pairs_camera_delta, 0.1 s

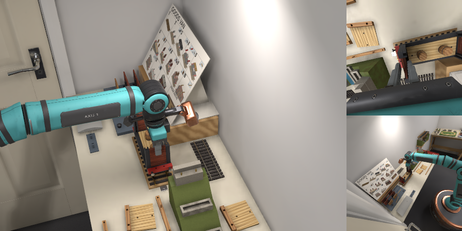R -54 112 1539, 3 75 66, -29 -62 73, 18. Base. Camera 1243, -4 -75 -66

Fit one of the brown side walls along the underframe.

position x=-1 y=-6 z=-4 rotation rx=+0.0 ry=-0.1 rz=+0.0 | base forward=+0 left=+0 turn_left=+0.0
